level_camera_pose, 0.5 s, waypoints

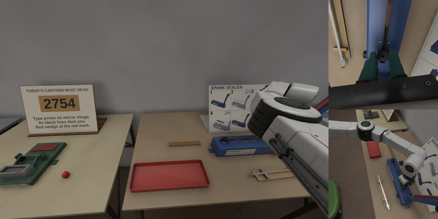R 534 407 393, 0 100 0, -36 0 93, 26. Base. Camera 513, 0 54 84, 100 0 0
R634602348500600500464500593026 B500500500

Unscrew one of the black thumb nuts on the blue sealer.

R634602348500600500400500502000
